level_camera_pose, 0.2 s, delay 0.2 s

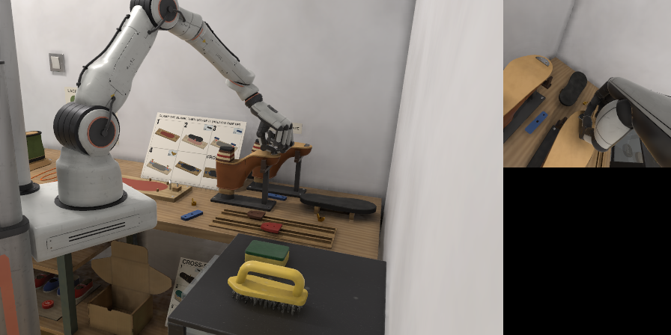R 101 373 1414, 0 100 2, 96 1 -30, 0, tips 24 56 154, 27 73 155, 9 62 100, -14 57 89, -30 56 80. Base. Camera 577, 1 29 96, 100 -5 0
R525593603500600502596501470000t500500500i500500500m500500500r500500500l500500500 B500500500

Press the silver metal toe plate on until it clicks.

R524598603499600501596501470000t501503500i500497500m500501493r500501494l500501496
